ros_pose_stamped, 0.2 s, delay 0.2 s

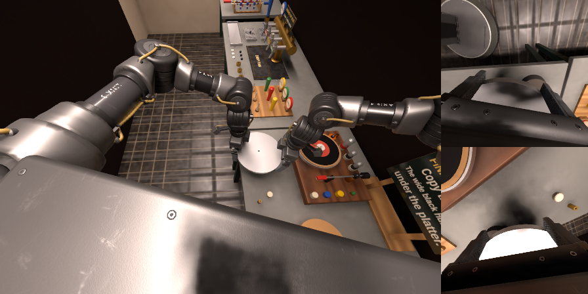R 470 -158 133, 1 9 -100, -100 2 0, 110. L 472 28 132, 0 -8 -100, 100 0 0, 110. Base. Camera 116 16 752, 47 12 -87, 25 -97 0
right_pose: {position: {x: 0.4700, y: -0.1575, z: 0.1326}, orientation: {x: -0.700, y: 0.712, z: 0.031, w: 0.034}}
right_gripper: {position: 0.1100}
left_pose: {position: {x: 0.4717, y: 0.0277, z: 0.1323}, orientation: {x: 0.707, y: 0.706, z: -0.029, w: 0.029}}
left_gripper: {position: 0.1100}
base: {forward: 0.0000, left: 0.0000, turn_left: 0.000}

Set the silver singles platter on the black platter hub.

right_pose: {position: {x: 0.4218, y: -0.1517, z: 0.1743}, orientation: {x: -0.704, y: 0.707, z: 0.045, w: 0.045}}
left_pose: {position: {x: 0.4226, y: 0.0130, z: 0.1741}, orientation: {x: 0.709, y: 0.703, z: -0.045, w: 0.039}}
